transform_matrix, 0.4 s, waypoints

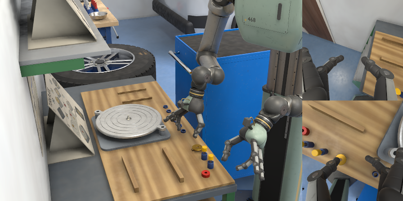R 389 -144 91, 34 1 -94, 11 -99 3, 64, tips 0 -42 145, 23 102 129, 0 40 147, -23 101 131. L 513 185 170, 80 -8 -59, -10 -100 0, 44, tips 0 32 145, 23 -103 129, 0 -30 146, -23 -103 129. Base. Camera 1357 812 916, -57 -69 -45, -76 65 -4
right matrix: 0.935 0.112 0.338 0.389 0.115 -0.993 0.013 -0.144 0.337 0.027 -0.941 0.091; gripper: 0.064; thumb: 0.000 -0.042 0.145; index: 0.023 0.102 0.129; middle: 0.000 0.040 0.147; ring: -0.023 0.101 0.131
left matrix: 0.587 -0.099 0.803 0.513 -0.061 -0.995 -0.079 0.185 0.807 -0.003 -0.590 0.170; gripper: 0.044; thumb: 0.000 0.032 0.145; index: 0.023 -0.103 0.129; middle: 0.000 -0.030 0.146; ring: -0.023 -0.103 0.129
base: 0.000 0.000 0.000

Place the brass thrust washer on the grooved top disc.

right matrix: 0.920 0.217 0.326 0.375 0.212 -0.976 0.050 -0.104 0.329 0.023 -0.944 0.055; gripper: 0.065; ring: -0.023 0.103 0.128
left matrix: 0.593 0.025 0.805 0.527 0.017 -1.000 0.019 0.245 0.805 0.002 -0.593 0.177; gripper: 0.045
